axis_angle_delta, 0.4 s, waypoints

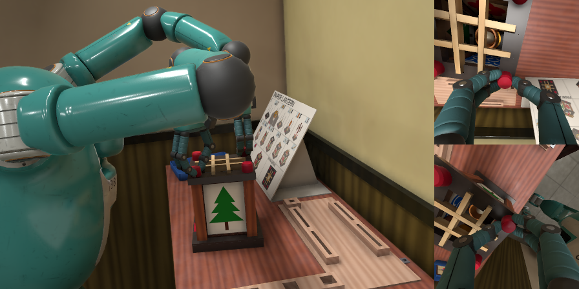R 340 -45 205, -1 0 -100, -89 -45 1, 14, tips 0 -15 144, 12 16 146, -12 16 146. L 481 44 205, 0 0 -100, 12 99 0, 14, tips 0 15 145, 12 -16 146, -12 -16 146. Base. Camera 193 -922 506, 22 94 -27, 97 -25 -9

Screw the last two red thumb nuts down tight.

right position: 0.3 -0.1 0.1; rotation: -0.01 0.00 -1.00 55.9; gripper: 0.0; thumb: 0.0 2.5 -1.3; index: 0.0 -2.0 -0.8; middle: 0.0 -2.2 -0.9
left position: 0.2 -0.2 0.1; rotation: 0.01 0.00 -1.00 55.7; gripper: 0.0; thumb: 0.0 -1.9 -0.9; index: 0.0 1.5 -0.6; middle: 0.0 1.5 -0.6
base: 0.0 0.0 0.0
